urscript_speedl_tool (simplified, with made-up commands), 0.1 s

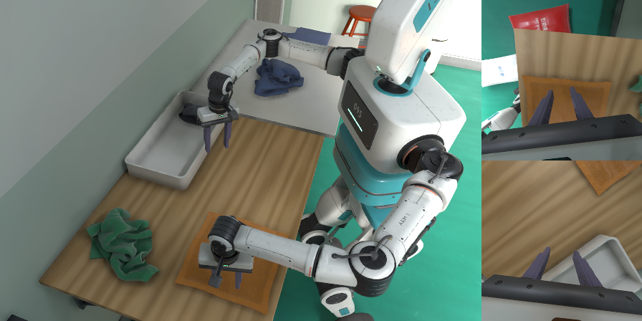R -58 894 971, -5 100 -1, -91 -5 -42, 59. L -7 942 486, 3 100 7, -99 2 11, 42. Base. Camera 1788, 2 70 71, 100 -3 0

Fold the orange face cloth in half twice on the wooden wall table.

right: speedl(in_tool([0.238, -0.004, 0.043, 0.01, 0.07, 0.61]), a=5)
right: rq_move(144)
left: speedl(in_tool([0.000, 0.012, 0.011, 0.04, 0.05, 0.23]), a=5)
left: rq_move(171)
set_base([0.000, 0.000, 0.00])
